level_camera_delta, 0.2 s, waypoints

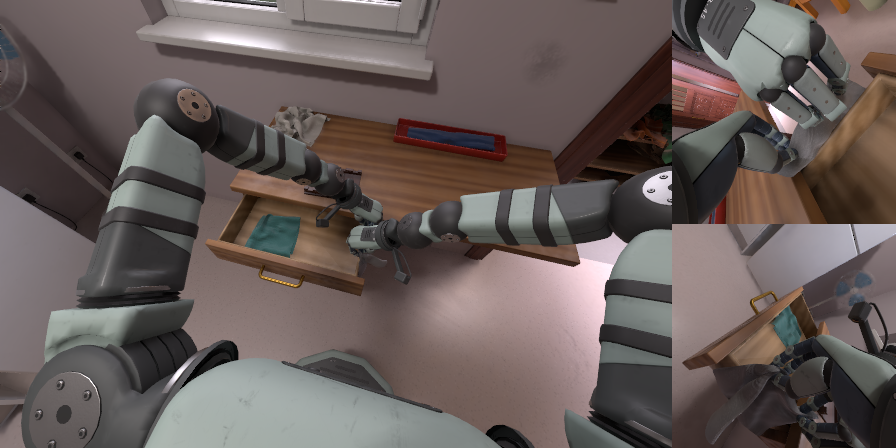R 63 589 299, 5 98 19, -96 0 26, 0, tips 11 35 103, 23 43 104, 3 48 105, -12 44 103. L 84 589 380, 5 98 20, -97 0 26, 0, tips 13 -36 103, 14 -49 106, 4 -47 105, -10 -42 103. Base. Head 15 57. Camera 1411, 0 84 54, 100 0 0

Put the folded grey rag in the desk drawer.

R479509505500500500500t504523488i494489494m501492496r501497499 L481509505t503477488i503517493m500508496r500500499 B500500500 E500500
